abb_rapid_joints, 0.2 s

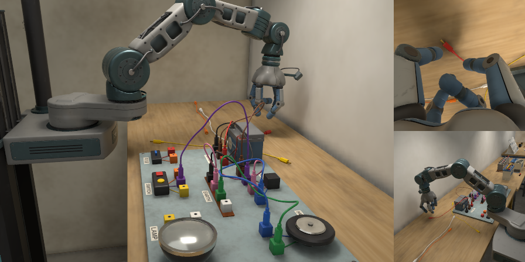R joints 18 -33 44 68 6 73 155, 667 51 932, -9 -6 -99, -82 -56 11, 10, tips 0 -52 157, 22 0 157, 0 -23 109, -22 0 158. Torso joints 594. Base. Camera 250 -1026 1247, 16 93 -32, 99 -17 1
MoveAbsJ [17.7,-32.5,44.3,68.2,6.4,73.5,154.5], vmax, fine, tool0;
g_MoveTo 10.0;
Set_thumb [0.0,-51.9,157.4];
Set_index [22.4,0.0,157.3];
Set_middle [0.0,-22.9,109.4];
Set_ring [-22.1,0.0,157.8];
Set_torso [594.3];
Set_base [0.0,0.0,0.0];

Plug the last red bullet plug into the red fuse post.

MoveAbsJ [17.4,-32.5,44.7,68.3,6.8,72.7,155.7], vmax, fine, tool0;
g_MoveTo 9.9;
Set_thumb [0.0,-52.2,157.2];
Set_index [22.3,0.0,157.4];
Set_middle [0.0,-23.2,109.8];
Set_ring [-22.0,0.0,157.8];
